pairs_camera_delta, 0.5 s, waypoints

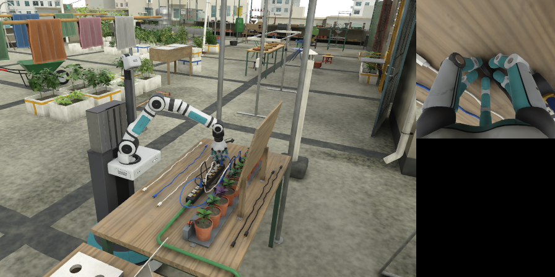R 78 136 2085, 6 85 52, -56 46 -69, 31, tips 0 -24 147, 22 -7 146, 14 19 146, -13 18 146, -22 -7 146. Base. Camera 983, 3 -92 -40

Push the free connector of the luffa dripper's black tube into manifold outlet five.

position x=+0 y=+7 z=+4 rotation rx=+0.0 ry=+0.0 rz=-0.1 grip=+1 thumb thumb_x=+0 thumb_y=+0 thumb_z=+0 index index_x=+0 index_y=+0 index_z=+0 middle middle_x=+0 middle_y=+0 middle_z=+0 ring ring_x=-1 ring_y=+1 ring_z=+1 little little_x=+0 little_y=+0 little_z=+0 | base forward=+0 left=+0 turn_left=+0.0
